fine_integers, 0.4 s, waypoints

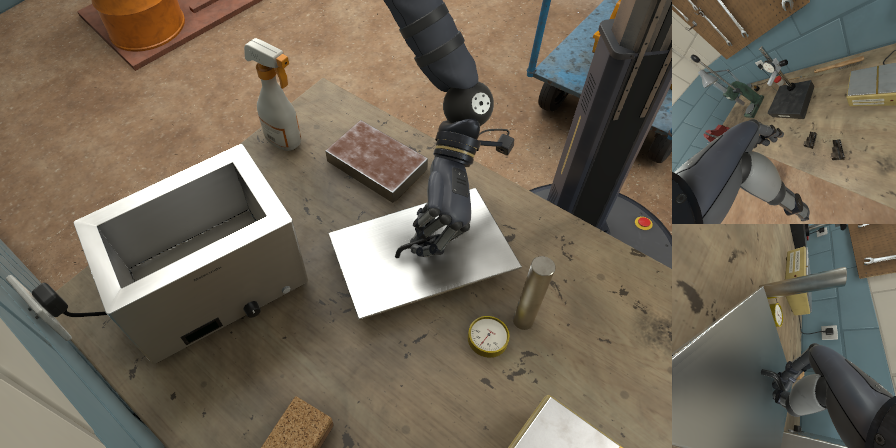R 371 -526 56, 20 -62 -76, 97 23 8, 0, tips 16 37 124, 24 49 125, 6 54 125, -10 43 56, -22 42 51. L 542 -31 338, 0 0 -100, -100 0 0, 96, tips 15 12 123, 21 -106 124, 4 -106 125, -13 -107 122, -28 -104 102. Camera 872 -608 827, -58 -5 -81, 4 99 -9
37131,-52638,5570,15800,19358,-4966,0,1585,3696,12436,2362,4885,12499,637,5426,12488,-985,4258,5584,-2202,4175,5093,54219,-3128,33814,-22232,22194,3,9600,1503,1195,12310,2112,-10563,12425,400,-10616,12531,-1257,-10692,12153,-2816,-10435,10223

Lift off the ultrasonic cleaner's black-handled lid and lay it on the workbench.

37149,-52557,2547,15903,19289,-4898,0,1580,4657,12099,2219,4645,12340,567,4924,12261,-1000,4226,5620,-2157,4149,5111,54230,-3137,33776,-22232,22209,11,9600,1503,1195,12310,2112,-10563,12425,400,-10616,12531,-1257,-10692,12153,-2816,-10435,10223
